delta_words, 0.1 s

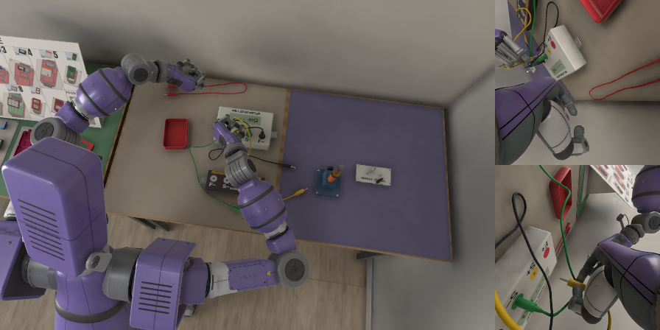R -32 944 478, 39 39 83, -91 0 43, 0, tips 19 36 105, 18 57 109, 7 45 62, -10 43 56. L -154 921 653, 49 35 80, -63 -49 60, 10, tips 18 -29 107, 18 -65 108, 7 -43 74, -10 -40 66. Base. Camera 1068, 1 94 33, 100 -1 0

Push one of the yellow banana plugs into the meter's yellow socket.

R left 6 down 14 away 5t502517490i505480486m500500500r500500500 L right 0t500501500i500500500m500500500r500500500 B500500500
